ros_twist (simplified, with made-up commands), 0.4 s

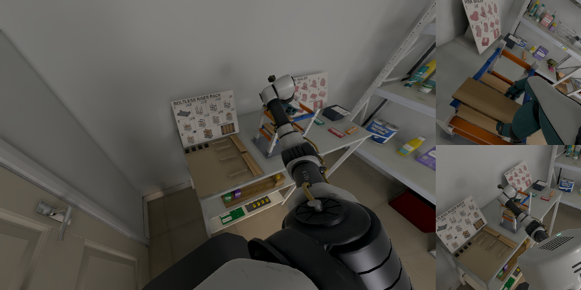R 440 -697 267, 16 -2 -99, -18 -98 -1, 45, tips 15 16 124, 24 77 125, 6 77 126, -10 43 56, -22 42 51. Base. Camera 60 -50 712, 59 -37 -71, -53 -85 0

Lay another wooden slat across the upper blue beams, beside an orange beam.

twist: {linear: {x: -0.001, y: 0.003, z: 0.036}, angular: {x: 0.00, y: 0.00, z: 0.00}}
gripper: {position: 0.055}
thumb: {thumb_x: -0.001, thumb_y: -0.028, thumb_z: 0.003}
index: {index_x: 0.001, index_y: 0.021, index_z: 0.001}
middle: {middle_x: 0.000, middle_y: 0.022, middle_z: 0.002}
ring: {ring_x: 0.000, ring_y: 0.000, ring_z: 0.000}
little: {little_x: 0.000, little_y: 0.000, little_z: 0.000}
cmd_vel: {linear: {x: 0.000, y: 0.000}, angular: {z: 0.000}}
